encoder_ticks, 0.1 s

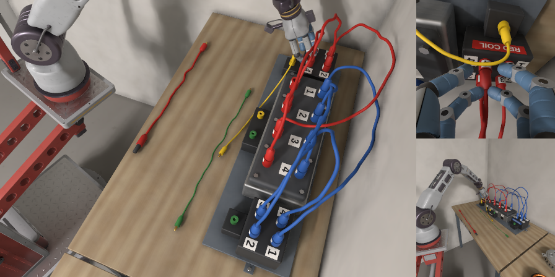R joints 46 41 81 -15 29 -63, 819 -576 137, 26 -45 -85, 87 49 1, 33, tips 18 -24 147, 18 25 147, -18 10 144, -18 -10 144. Torso joints 361. Base. Camera 30 -827 852, 41 34 -85, 64 -77 1
2566,2514,2967,1874,2374,1328,33,18,-24,147,18,25,147,-18,10,144,-18,-10,144,361,0,0,2048

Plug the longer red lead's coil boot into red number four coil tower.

2567,2513,2960,1883,2388,1319,33,18,-24,147,18,25,147,-18,-8,135,-18,8,135,361,0,0,2048
